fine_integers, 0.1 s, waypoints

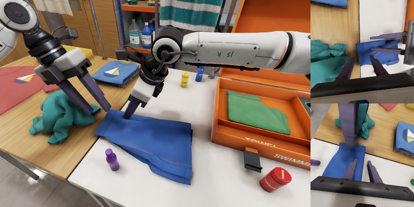R 503 49 838, 20 42 -88, 95 -31 6, 40. L 480 142 876, -10 -36 -93, -27 -89 38, 62. Base. Head -5 42. Camera 153 -7 1177, 74 -7 -67, -9 -100 0
50287,4875,83848,-22881,-16881,-6210,3951,47998,14159,87649,27279,-4005,-599,6211,0,0,0,-881,7342

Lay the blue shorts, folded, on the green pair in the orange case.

50403,5159,82070,-22882,-16866,-6228,3952,48000,14147,87652,27277,-4009,-599,6211,1,-6,5,-786,7273
